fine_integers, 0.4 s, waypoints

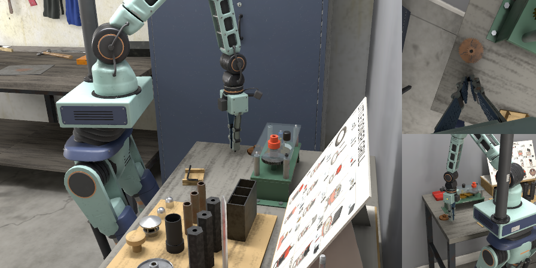R 374 136 38, 0 0 -100, 48 -87 0, 8. Base. Camera 490 -1288 672, -15 91 -38, 99 14 -5
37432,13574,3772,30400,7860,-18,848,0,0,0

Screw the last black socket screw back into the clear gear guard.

37447,13569,9940,25990,17609,37,94,-7,6,1
